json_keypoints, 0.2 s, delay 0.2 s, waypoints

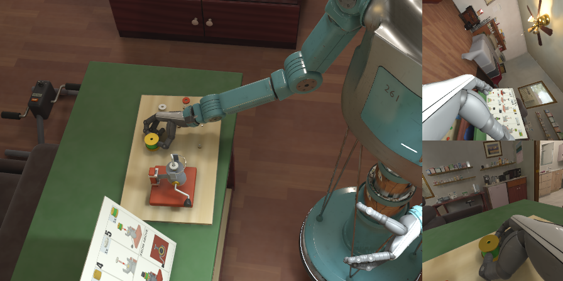R 508 -533 829, 80 9 -59, 11 -99 0, 21, tips 16 22 107, 17 71 108, 6 44 70. L 379 114 1091, 63 -76 17, -76 -54 37, 96, tips 15 12 123, 21 -106 124, 4 -106 125. Camera 854 301 2159, -31 -45 -84, -78 63 -6
{"right": {"points": [411.7, -543.8, 899.3, 505.9, -512.7, 828.7, 510.4, -553.1, 828.7], "thumb": [16.5, 21.5, 106.8], "index": [16.8, 70.7, 107.7], "middle": [6.4, 43.9, 70.0]}, "left": {"points": [303.6, 205.5, 1070.9, 335.1, 82.8, 1112.4, 422.8, 145.8, 1069.8], "thumb": [15.2, 11.9, 123.1], "index": [21.2, -105.6, 124.3], "middle": [4.1, -106.1, 125.3]}}

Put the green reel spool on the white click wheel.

{"right": {"points": [412.4, -544.3, 908.5, 507.4, -520.6, 837.9, 510.2, -546.2, 837.9], "thumb": [16.4, 25.5, 105.6], "index": [17.8, 63.2, 105.6], "middle": [6.4, 43.9, 64.7]}, "left": {"points": [303.3, 205.0, 1070.9, 335.5, 82.5, 1112.4, 422.8, 145.9, 1069.7]}}
